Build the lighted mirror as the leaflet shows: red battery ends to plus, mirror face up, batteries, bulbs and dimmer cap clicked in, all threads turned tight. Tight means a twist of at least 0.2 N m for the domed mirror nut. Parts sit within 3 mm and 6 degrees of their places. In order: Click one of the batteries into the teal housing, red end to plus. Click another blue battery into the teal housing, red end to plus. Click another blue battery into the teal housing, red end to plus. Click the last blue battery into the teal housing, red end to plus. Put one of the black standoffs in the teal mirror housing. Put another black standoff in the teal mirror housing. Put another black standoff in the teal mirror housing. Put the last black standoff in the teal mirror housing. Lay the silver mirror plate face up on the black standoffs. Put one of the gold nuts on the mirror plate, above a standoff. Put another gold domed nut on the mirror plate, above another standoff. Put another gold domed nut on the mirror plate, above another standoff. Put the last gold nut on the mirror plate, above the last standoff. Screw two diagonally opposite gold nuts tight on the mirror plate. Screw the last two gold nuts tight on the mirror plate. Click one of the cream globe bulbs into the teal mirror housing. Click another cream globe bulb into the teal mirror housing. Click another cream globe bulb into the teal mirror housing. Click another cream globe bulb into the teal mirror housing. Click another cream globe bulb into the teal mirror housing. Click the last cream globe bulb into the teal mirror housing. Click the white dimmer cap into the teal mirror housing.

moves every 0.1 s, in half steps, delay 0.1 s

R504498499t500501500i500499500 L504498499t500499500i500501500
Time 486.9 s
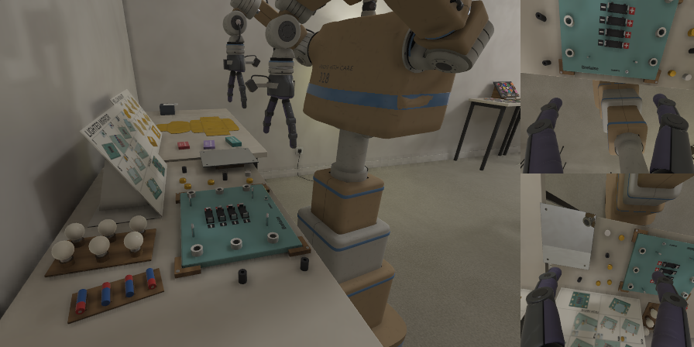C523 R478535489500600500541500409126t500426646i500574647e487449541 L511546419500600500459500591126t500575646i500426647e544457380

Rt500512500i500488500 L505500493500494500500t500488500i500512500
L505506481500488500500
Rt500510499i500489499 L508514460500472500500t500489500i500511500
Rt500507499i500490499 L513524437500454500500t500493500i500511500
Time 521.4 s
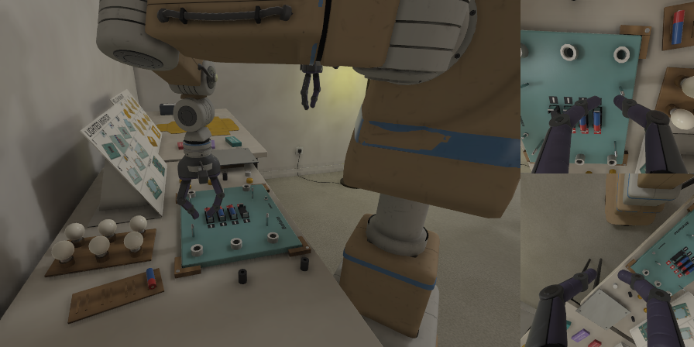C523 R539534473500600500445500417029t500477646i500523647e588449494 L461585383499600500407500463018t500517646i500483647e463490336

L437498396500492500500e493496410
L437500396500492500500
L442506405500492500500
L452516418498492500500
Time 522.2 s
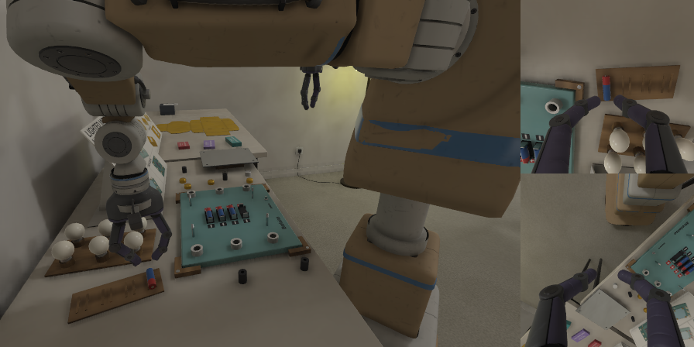C523 R539534473500600500445500417029t500477646i500523647e588449495 L443590354500600500411500455018t500517646i500483647e463492313

hold
hold
L503506504t500503500i500498500
L503518508
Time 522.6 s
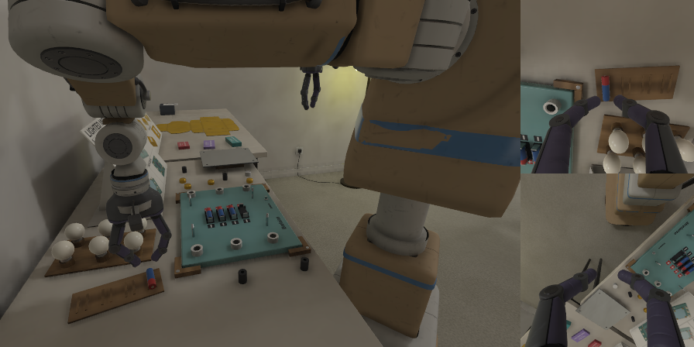C523 R539534473500600500445500417029t500477646i500523647e588449495 L443591355500600500411500455019t500518646i500483647e463492313

L503536508t500502500
L503546506
L502540502
L502526502
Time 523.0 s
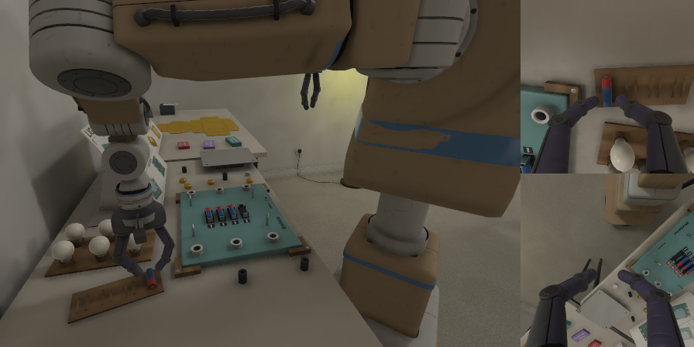C523 R539534473500600500445500417029t500477646i500523647e588449495 L443599356500600499411500455023t500520646i500481647e463497317

L502512500
hold
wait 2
Lt500494500i500507500
hold
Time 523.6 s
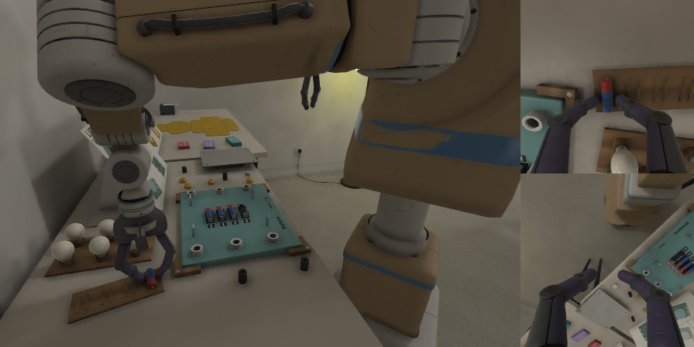C523 R539534473500600500445500417029t500477646i500523647e588449495 L443601356500600500411500455023t500520646i500481647e463499317

Lt500494500i500507499
Lt500494500i500507499
Lt500498499i500503499
Lt500496498i500508497
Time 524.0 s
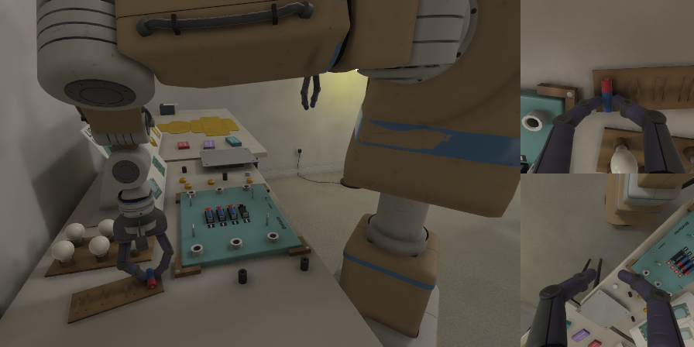C523 R539534473500600500445500417029t500477646i500523647e588449495 L443601356500600500411500455010t500514647i500487647e463499317

Lt500493496i500513494
Lt500492496
L504490499t500492497
L504478499
